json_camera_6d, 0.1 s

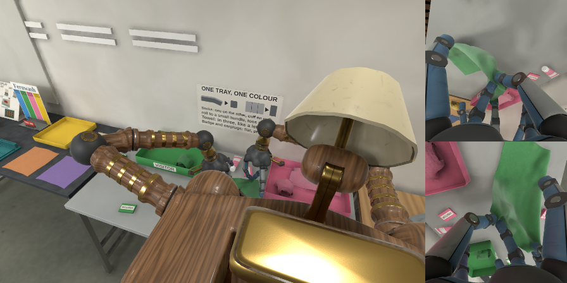R 198 171 1219, -11 80 58, -97 3 -24, 2, tips 0 -11 179, 115 0 177, 2 10 179, -116 0 177. L 45 194 1182, 29 70 65, -86 -11 50, 1, tips 0 10 179, 115 0 177, -2 -11 180, -116 0 177. Base. Camera 1908, -1 -80 -60
{"right": {"position": [0.198, 0.171, 1.219], "rotation": [0.209, 0.595, -0.776, -0.971, 0.034, -0.235], "gripper": 0.002, "thumb": [0.000, -0.011, 0.179], "index": [0.115, 0.000, 0.177], "middle": [0.002, 0.010, 0.179], "ring": [-0.116, 0.000, 0.177]}, "left": {"position": [0.045, 0.194, 1.182], "rotation": [-0.428, 0.701, -0.571, -0.857, -0.113, 0.503], "gripper": 0.001, "thumb": [0.000, 0.010, 0.179], "index": [0.115, 0.000, 0.177], "middle": [-0.002, -0.011, 0.180], "ring": [-0.116, 0.000, 0.177]}, "base": [0.000, 0.000, 0.000]}

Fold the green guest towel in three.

{"right": {"position": [0.221, 0.158, 1.195], "rotation": [0.149, 0.601, -0.786, -0.982, -0.002, -0.187], "gripper": 0.000, "thumb": [0.000, 0.004, 0.169], "index": [0.116, 0.000, 0.177], "middle": [0.000, -0.012, 0.164], "ring": [-0.115, 0.000, 0.177]}, "left": {"position": [0.064, 0.175, 1.168], "rotation": [-0.481, 0.686, -0.546, -0.827, -0.150, 0.542], "gripper": 0.000, "thumb": [0.000, -0.006, 0.169], "index": [0.115, 0.000, 0.177], "middle": [0.000, 0.014, 0.163], "ring": [-0.115, 0.000, 0.177]}, "base": [0.000, 0.000, 0.000]}
